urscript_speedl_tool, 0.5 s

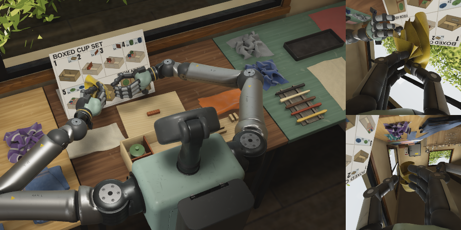R -156 1339 1201, -90 10 -42, 42 -1 -91, 22, tips 0 -20 145, 23 19 147, 0 19 147, -23 19 147. L -212 1248 1103, 21 20 96, -98 0 21, 0, tips 0 14 143, 23 3 144, 0 -3 147, -23 4 145. Base. Camera 1554, 4 78 62, 100 -5 0

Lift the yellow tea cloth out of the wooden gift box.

speedl(in_tool([0.000, 0.000, 0.062, -0.01, -0.01, 0.00]), a=5) # right
rq_move(211) # right
set_thumb([0.000, 0.000, 0.000]) # right
set_index([0.000, 0.000, 0.000]) # right
set_middle([0.000, 0.000, 0.000]) # right
set_ring([0.000, 0.000, 0.000]) # right
speedl(in_tool([0.000, 0.001, 0.000, 0.00, 0.00, 0.00]), a=5) # left
rq_move(255) # left
set_thumb([0.000, 0.000, 0.000]) # left
set_index([0.000, 0.000, 0.000]) # left
set_middle([0.000, 0.000, 0.000]) # left
set_ring([0.000, 0.000, 0.000]) # left
set_base([0.000, 0.000, 0.000])
